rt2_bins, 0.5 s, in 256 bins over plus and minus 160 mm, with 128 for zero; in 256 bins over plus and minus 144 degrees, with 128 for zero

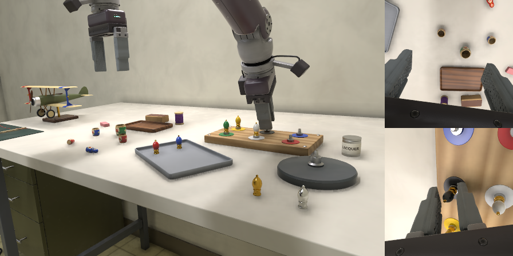R 709 -59 48, 38 7 -92, -86 -34 -38, 24. L 485 234 188, 0 0 -100, 0 100 0, 94. Camera 103 -427 188, 68 70 -21, 71 -71 -4

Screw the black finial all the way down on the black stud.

0 128 128 128 109 134 179 189 128 128 128 128 128 128 0
